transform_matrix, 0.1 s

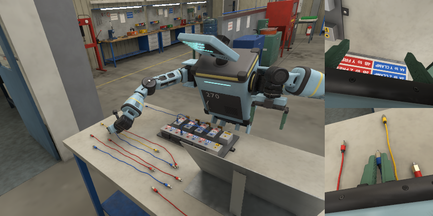R 648 -504 34, 0 -86 -51, -100 -1 1, 11. L 372 335 207, 19 0 -98, 0 100 1, 110. Base. Camera 1187 481 686, -65 -61 -45, -64 76 -10
right matrix: 0.012 -1.000 0.003 0.648 -0.511 -0.008 -0.859 -0.504 0.859 0.009 -0.511 0.034; gripper: 0.011
left matrix: -0.981 0.000 0.194 0.372 0.001 1.000 0.005 0.335 -0.194 0.005 -0.981 0.207; gripper: 0.110
base: 0.000 0.000 0.000

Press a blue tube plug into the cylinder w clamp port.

right matrix: 0.005 -1.000 -0.003 0.641 -0.596 0.000 -0.803 -0.489 0.803 0.006 -0.596 0.075; gripper: 0.000
left matrix: -0.981 0.000 0.195 0.372 0.001 1.000 0.005 0.336 -0.195 0.005 -0.981 0.207
